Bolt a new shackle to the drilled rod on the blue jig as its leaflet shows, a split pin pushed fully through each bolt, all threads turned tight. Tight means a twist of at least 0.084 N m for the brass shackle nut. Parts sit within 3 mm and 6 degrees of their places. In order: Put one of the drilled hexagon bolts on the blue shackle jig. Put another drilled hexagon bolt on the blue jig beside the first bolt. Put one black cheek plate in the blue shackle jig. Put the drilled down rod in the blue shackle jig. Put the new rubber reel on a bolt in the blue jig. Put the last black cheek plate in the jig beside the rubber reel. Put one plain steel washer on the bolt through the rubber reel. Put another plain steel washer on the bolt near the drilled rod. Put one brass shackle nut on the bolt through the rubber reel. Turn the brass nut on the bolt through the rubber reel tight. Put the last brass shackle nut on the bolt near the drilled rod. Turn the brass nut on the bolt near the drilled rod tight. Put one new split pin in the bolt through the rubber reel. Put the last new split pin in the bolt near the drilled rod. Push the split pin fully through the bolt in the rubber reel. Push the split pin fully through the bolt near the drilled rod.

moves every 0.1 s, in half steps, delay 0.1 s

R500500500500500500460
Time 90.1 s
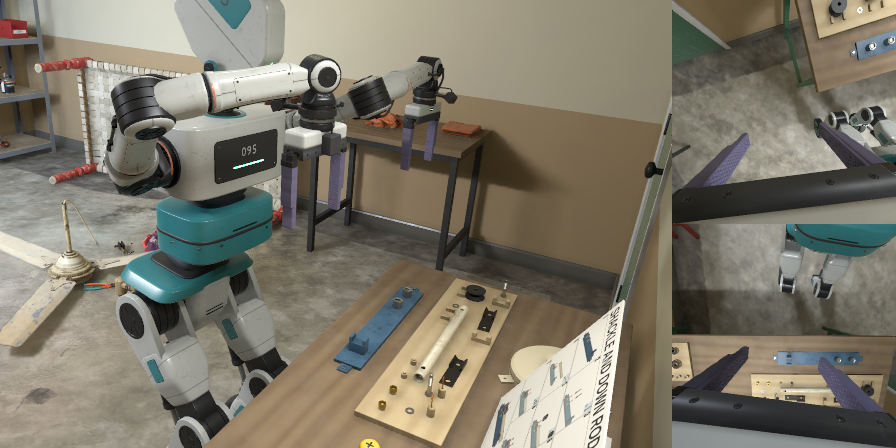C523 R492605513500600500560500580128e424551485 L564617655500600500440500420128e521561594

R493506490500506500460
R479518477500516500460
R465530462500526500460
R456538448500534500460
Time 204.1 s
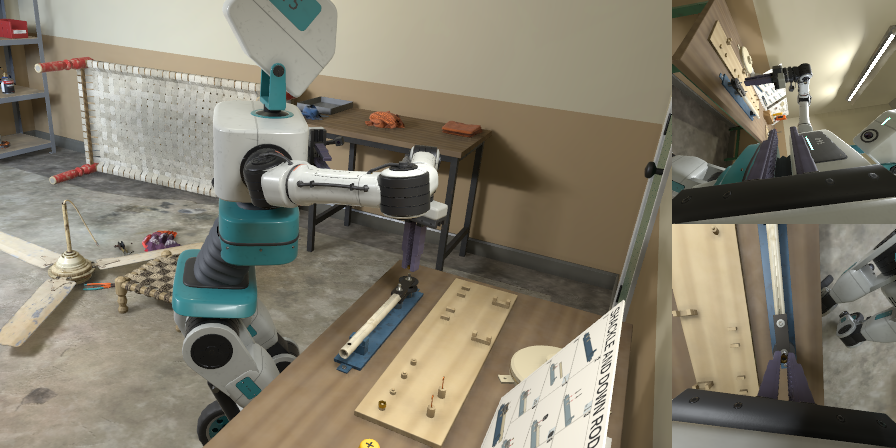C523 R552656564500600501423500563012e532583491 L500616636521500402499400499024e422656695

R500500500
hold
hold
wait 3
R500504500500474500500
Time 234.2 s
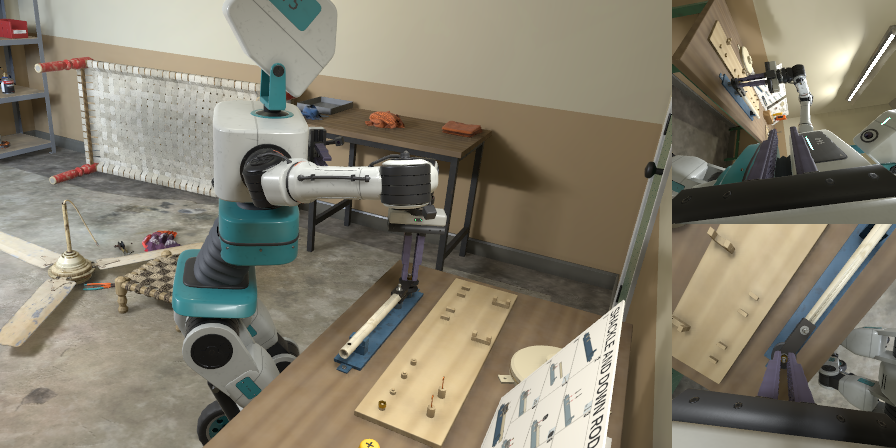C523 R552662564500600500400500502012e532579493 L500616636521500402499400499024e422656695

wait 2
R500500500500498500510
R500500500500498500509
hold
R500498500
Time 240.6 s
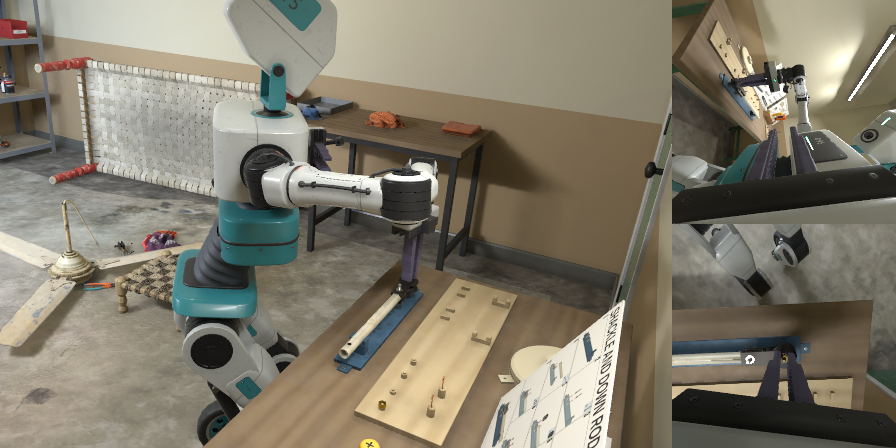C523 R552662564500600500579500562012e533585492 L500616636521500402499400499024e422656695

R500504500500612500500
R500504500500610500500e499492502
R500504500500610500500
R500504500500610500500
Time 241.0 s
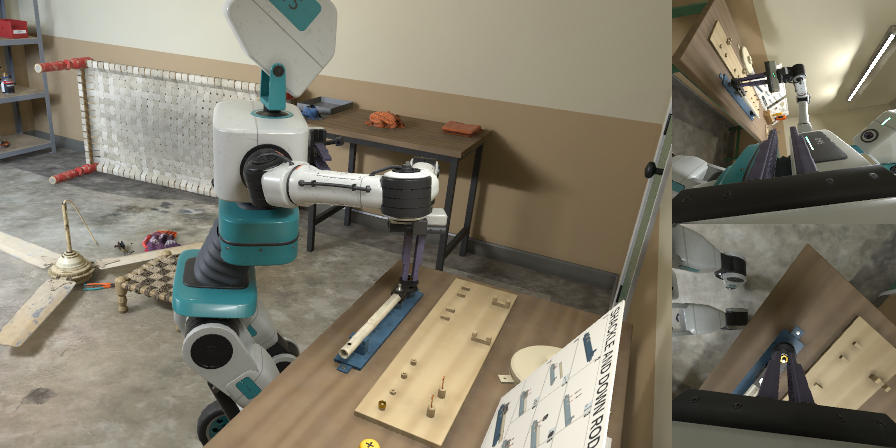C523 R552662564500600500598500482012e533583492 L500616636521500402499400500024e422656695

R500504500500610500500
R500504500500610500500
R500504500500612500500e499492502
R500504500500612500500
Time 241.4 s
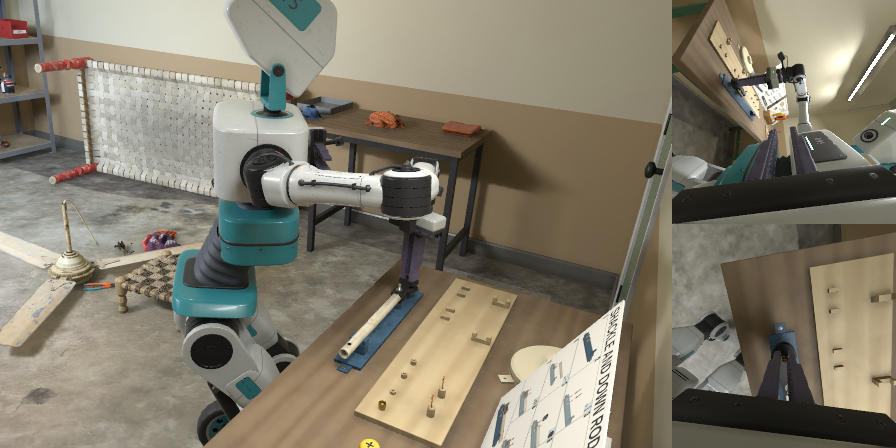C523 R552662564500600500552500415012e533583492 L500616636521500402499400499024e422656695

R498504499500610500500
R498504499500610500500
R500504500500610500500e499492502
R500504500499612502500
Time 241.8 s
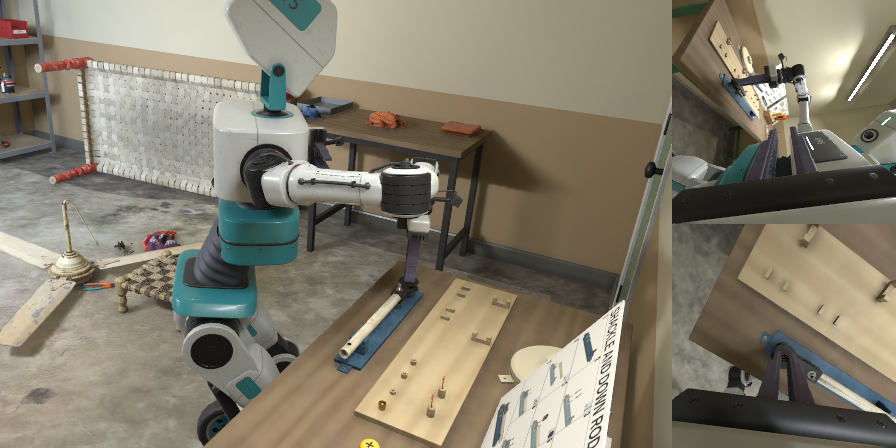C523 R552662564500600501472501404012e532582492 L500616636521500402499400499024e422656695

R500502500499606502500
R500502500500576500500
R498502499500544500500
R500502500500524500500
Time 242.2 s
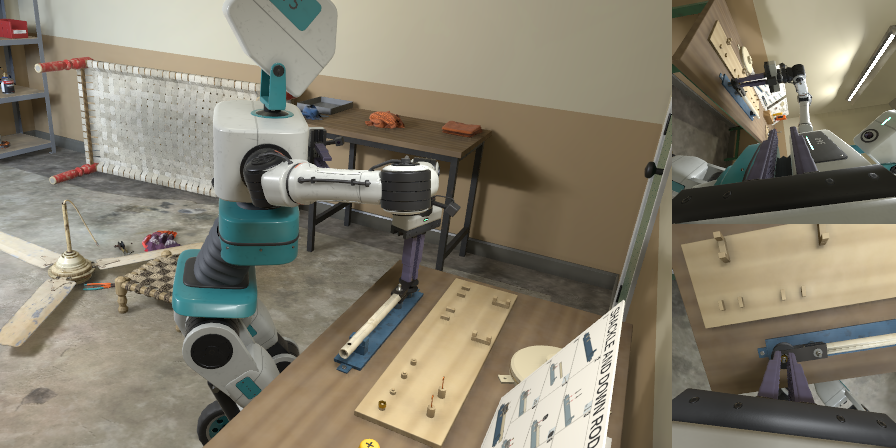C523 R552662564500600501424501435012e532581492 L500616636521500402499400500024e422656695

R500502500500516500500
hold
hold
R500502500500508500500
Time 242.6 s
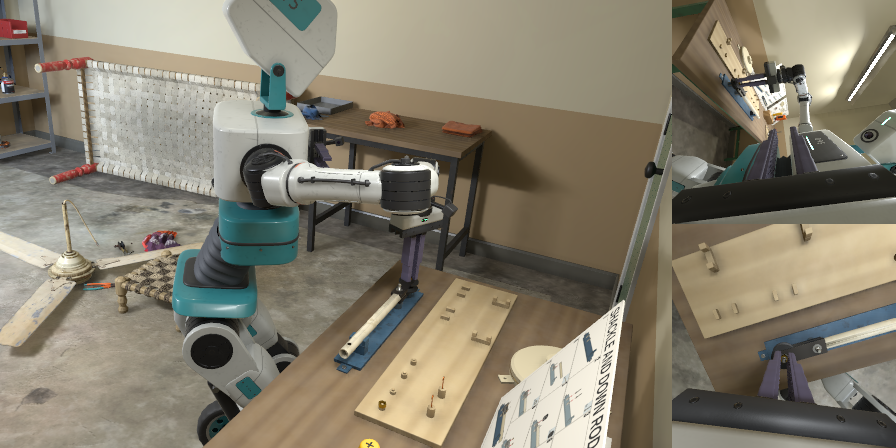C523 R552662564500600501419501441012e532581492 L500616636521500402499400500024e422656695

R500502500500518500500
R500502500500522500500
R500502500499524502500e501492504
R500502500500522500500
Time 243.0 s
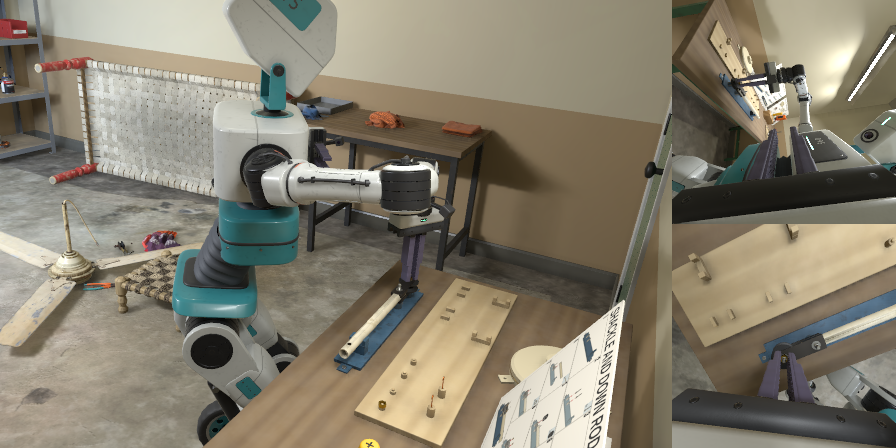C523 R552662564500600501411500454012e532580493 L500616636521500402499400499024e422656695

R500502500500516500500
R500502500500508500500
hold
R500502500500502500500
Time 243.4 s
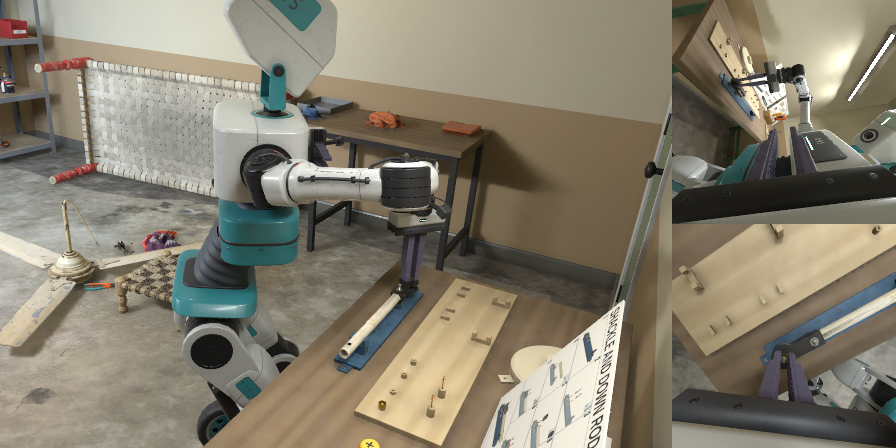C523 R552662564500600501408500461012e532580493 L500616636521500402499400499024e422656695

hold
R500502500500500500500
R500502500500496500500
R500500500500492500512
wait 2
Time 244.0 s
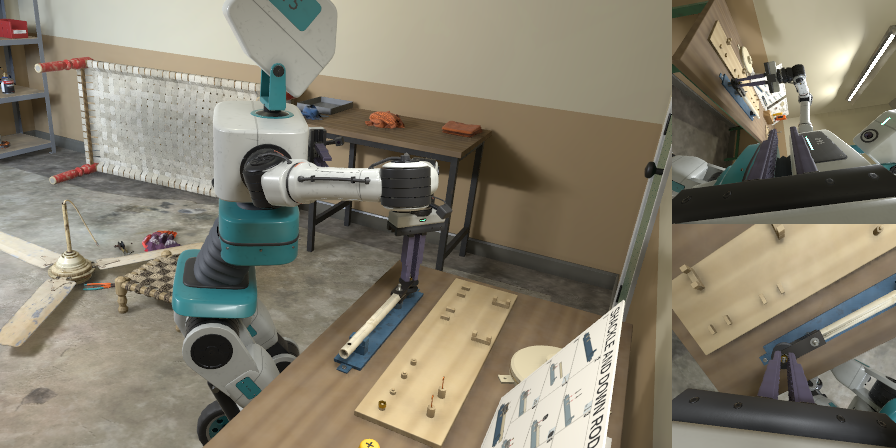C523 R552662564500600501409500459012e532580493 L500616636521500402499400499024e422656695

hold
hold
hold
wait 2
R498480495500496500500
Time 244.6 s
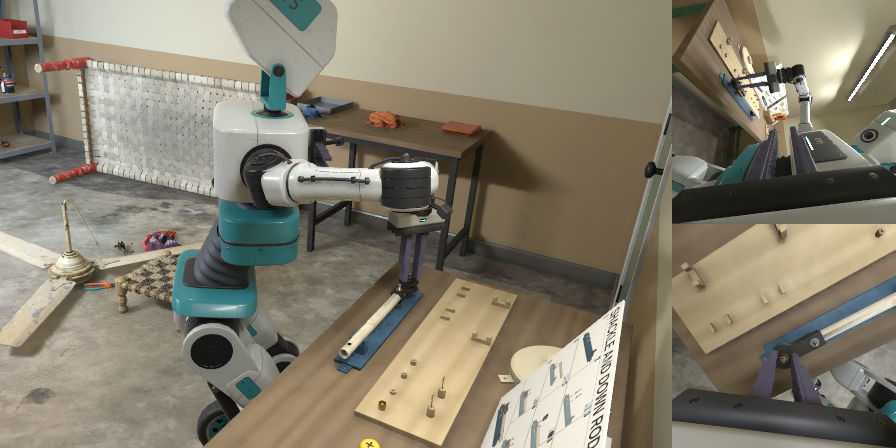C523 R552662564500600501409500458024e532580493 L500616636521500402499400499024e422656695

R495464484500490500500
R488468454500482500500
R482482422500478500500
R476490397500480500500
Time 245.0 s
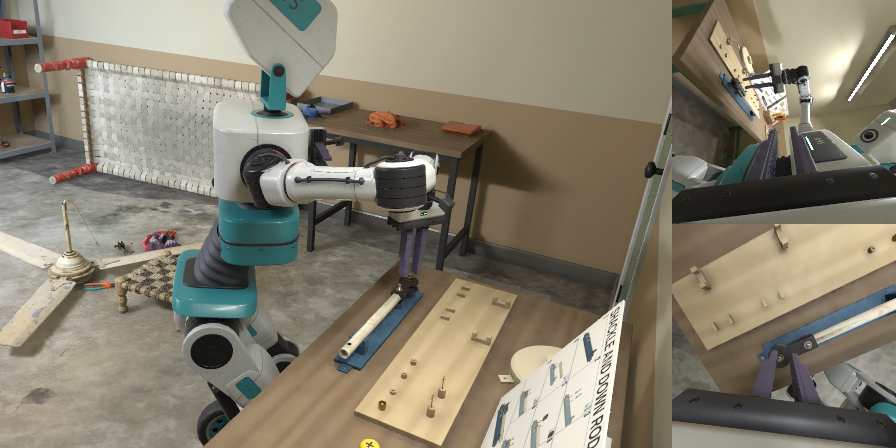C523 R550657557500600501414501449024e524580483 L500616636521500402499400500024e422656695

R474494385500482500500
R471498382497482501500
R471500380497484501500
R472500378497484501500
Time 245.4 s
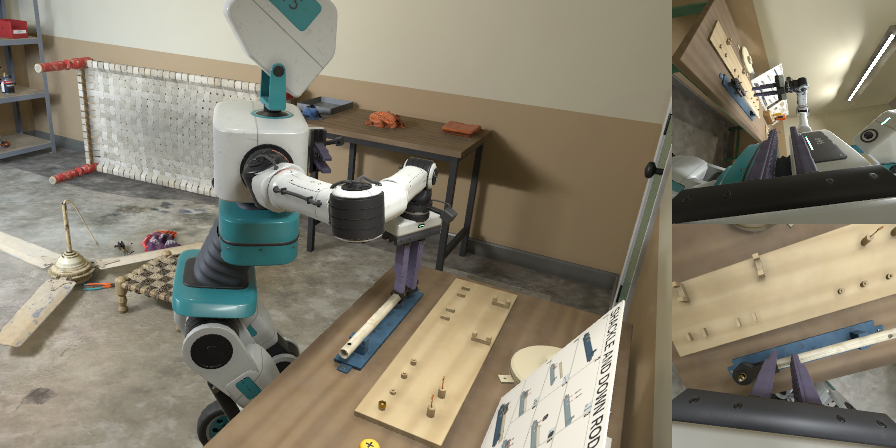C523 R544655532500600501422501438024e501589465 L500616636521500402499400500024e422656695

R472502378497484501500
R472502378497486501500
R471502380497486501500e394554483
R472504378498486499500e403552494
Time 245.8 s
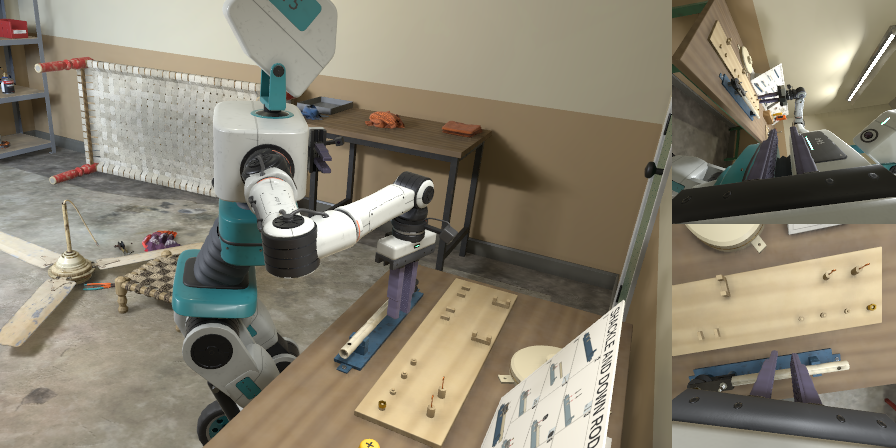C523 R537656505500600501429501429024e476601458 L500616636521500402499400500024e422656695

R474506379498486499500e415544502
R473508381497484501500e427516504
R474510383497482501500e435496505
R477510395497482501500e447494505
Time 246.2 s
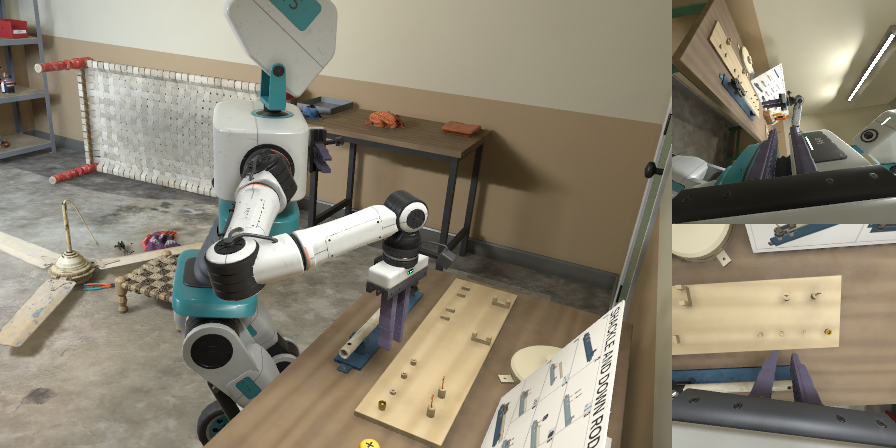C523 R531657480500600501438501421024e458606459 L500616636521500402499400500024e422656695

R481510413498484499500e465484505
R487512434498482499500
R490512454497482501500
R495508477497490501500
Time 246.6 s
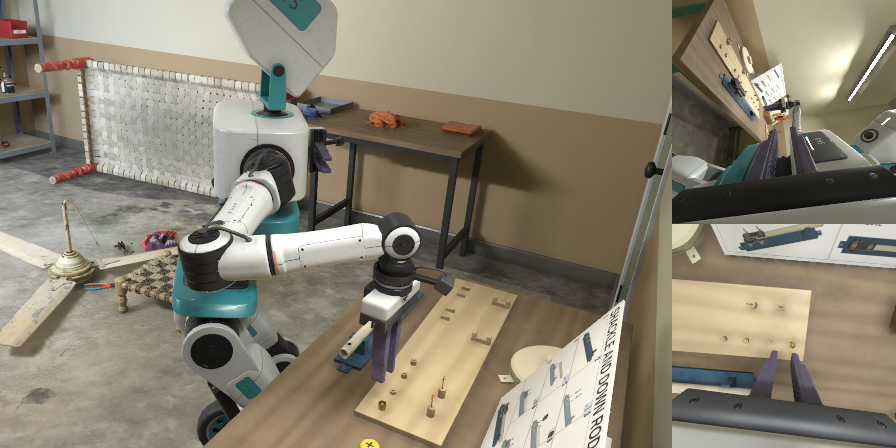C523 R527660462500600501450501414024e452604460 L500616636521500402499400500024e422656695

R500502494498496499500
hold
R500500500
hold
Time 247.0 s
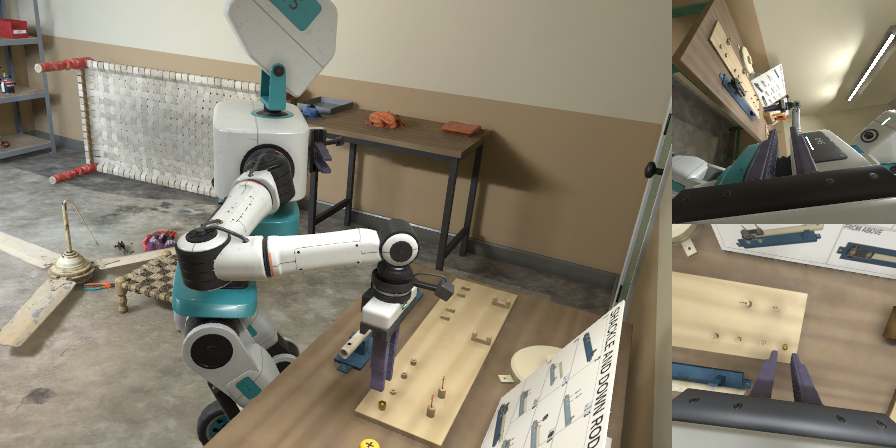C523 R526660461500600500453500412024e452604460 L500616636521500402499400500024e422656695

hold
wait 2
R503506499500472500500
R508510496500442500500
R508514496500432500500e509502499
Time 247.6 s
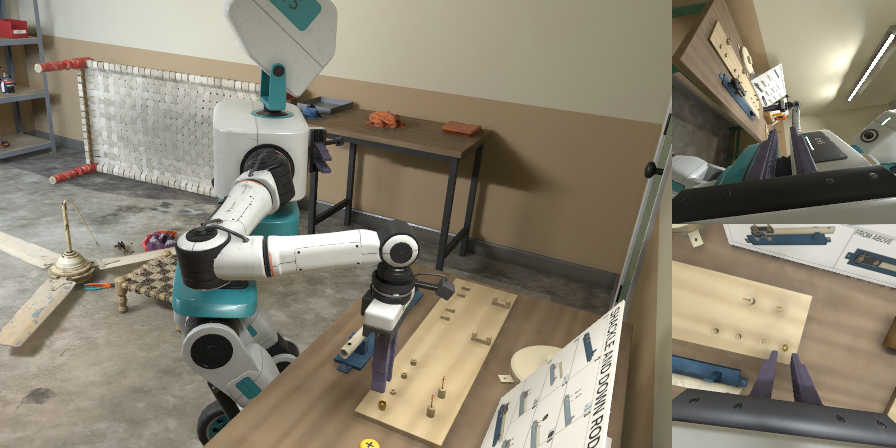C523 R527661460500600500472500404024e453603460 L500616636521500402499400499024e422656695

R505518498500432500500e504502499
R503520497500430500500
R503522499500432500500e500502500
R503524499501438498500
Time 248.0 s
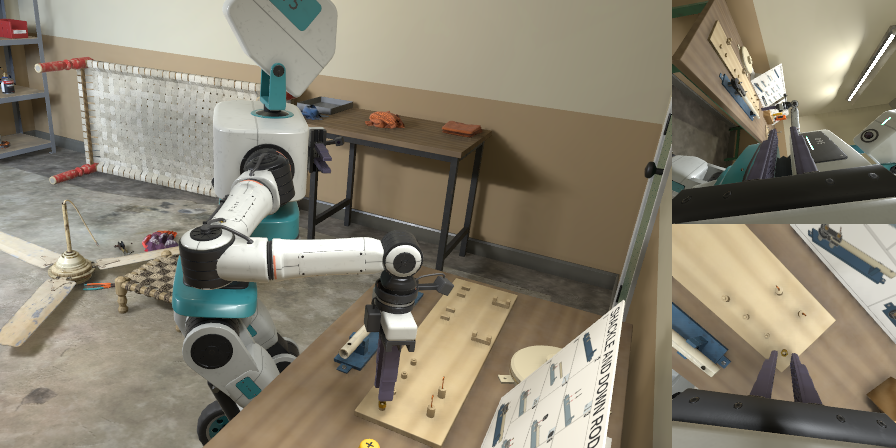C523 R528666460499600500524500403024e453603460 L500616636521500402499400499024e422656695

R501526498501448498500
R498524499500470500500
R500520500500490500476
hold
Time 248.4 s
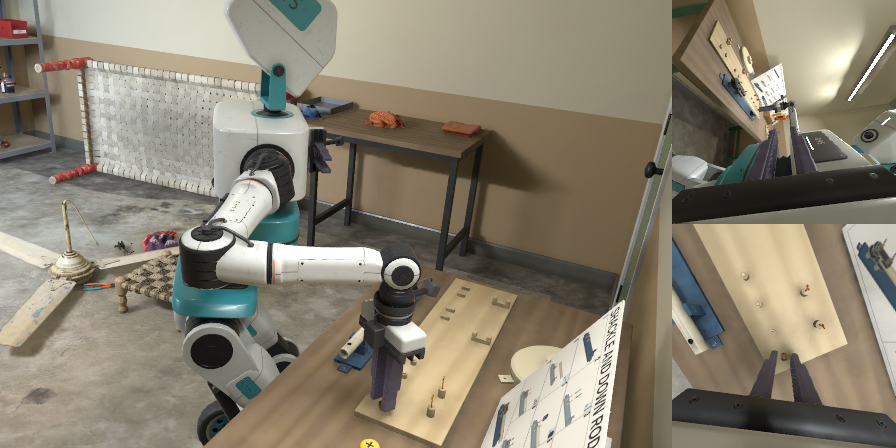C523 R528671460500600500548500412024e453603460 L500616636521500402499400499024e422656695

R500502500
R500500500
hold
hold
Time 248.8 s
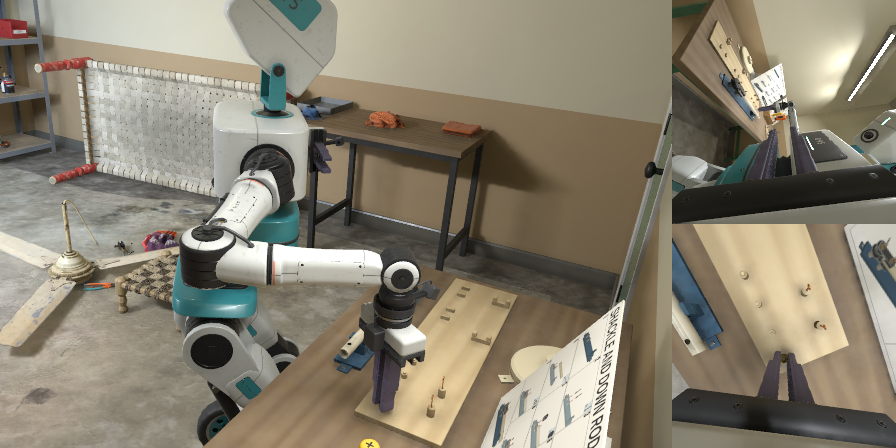C523 R528671460500600500548500412012e453603460 L500616636521500402499400499024e422656695

hold
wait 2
R500478500
R499458502500494500500
R502458511500460500500e504504499
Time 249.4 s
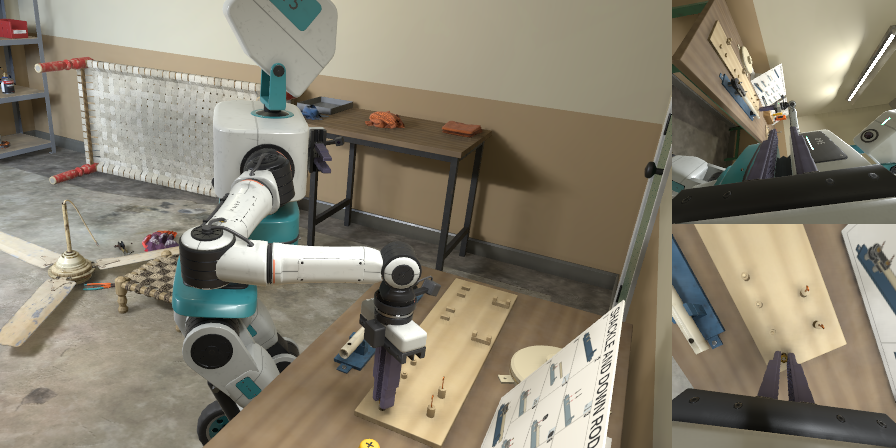C523 R528667460500600500549500413012e453603460 L500616636521500402499400499024e422656695

R504470525500422500500e513500498
R509474548500404500500e516498497
R511476567499400502500e523498495
R514474587500398500500e538490494
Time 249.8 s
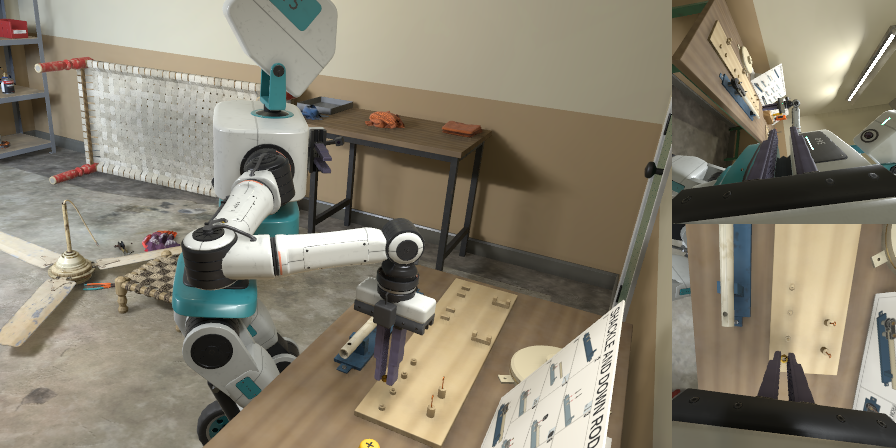C523 R530660469500600500593500462012e456603459 L500616636521500402499400499024e422656695

R517476603502400501500e549488493
R519478612502404501500e565486495
R521480617502406501500e573482496
R520484619502410501500e588480503
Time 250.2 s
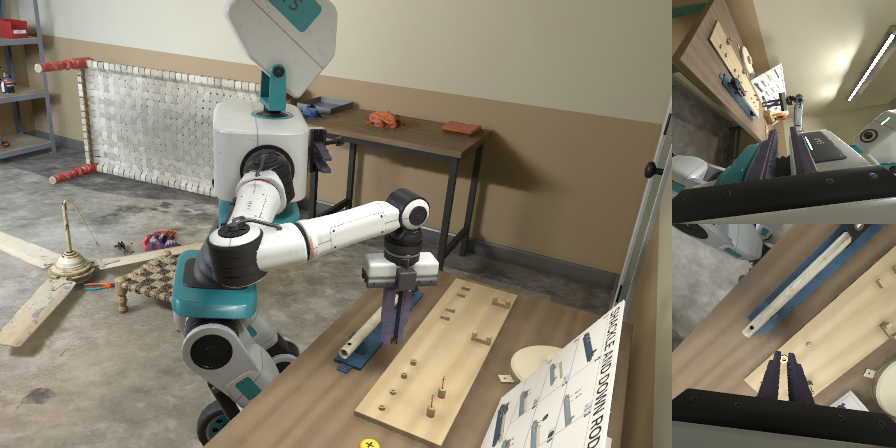C523 R534655494500600499593500536012e469600458 L500616636521500402499400499024e422656696

R520484619502412501500
R520486619502412501500
R520488619502410501500
R520492619502406501500
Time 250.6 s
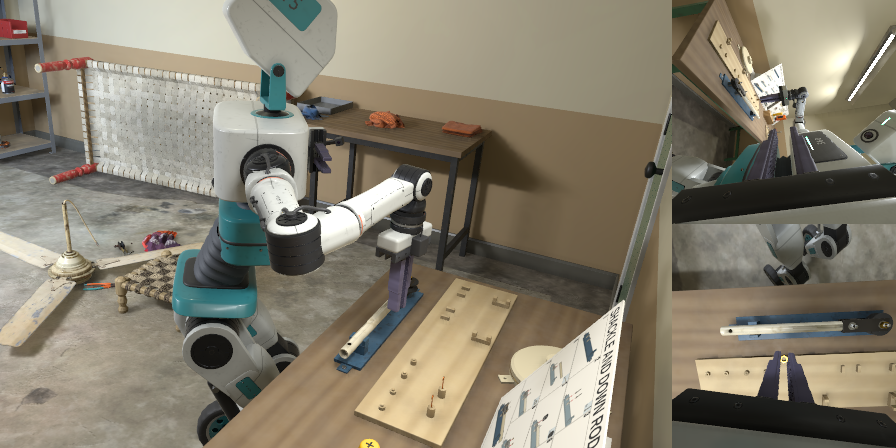C523 R539652520500600499549501587012e493594462 L500616636521500402499400499024e422656695

R520494615502404501500e611468553
R519498604502402501500e596470554
R518502591503400499500
R511508572504400499500
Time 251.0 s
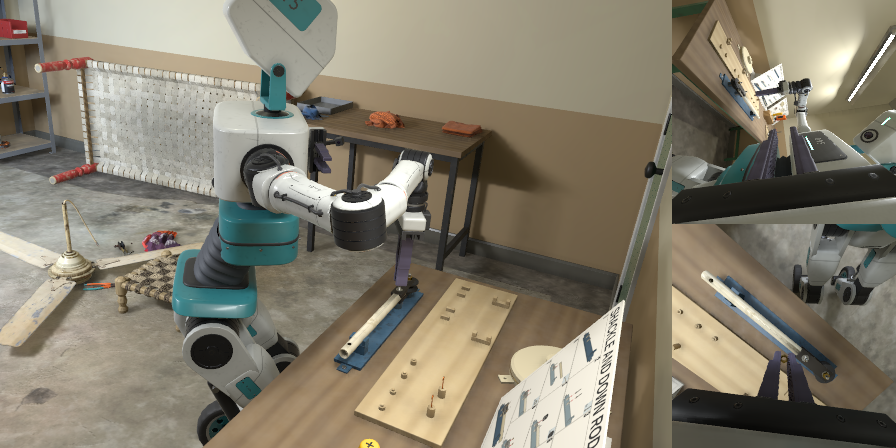C523 R543652543500600499476501597012e516588474 L500616636521500402499400499024e422656695

R510512552502404501500
R507520530502426501500
R502524511503454499500
R499516502501478498500
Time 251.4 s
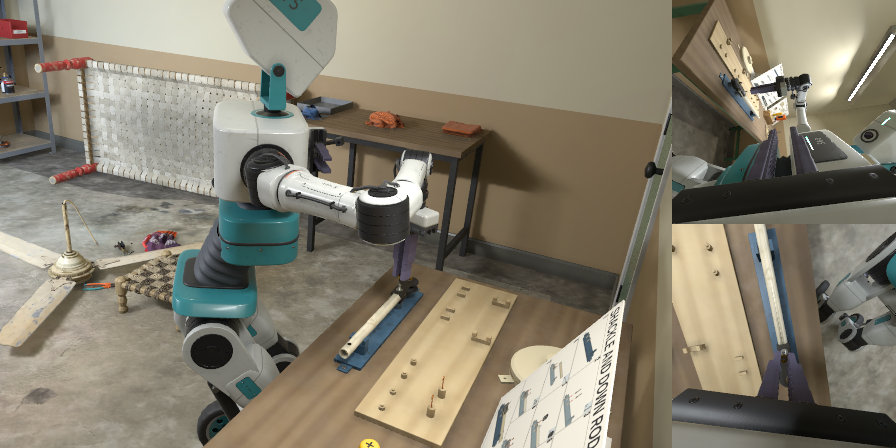C523 R545656550499600500428500569012e522590479 L500616636521500402499400499024e422656695

hold
hold
R500500500500500500500
hold
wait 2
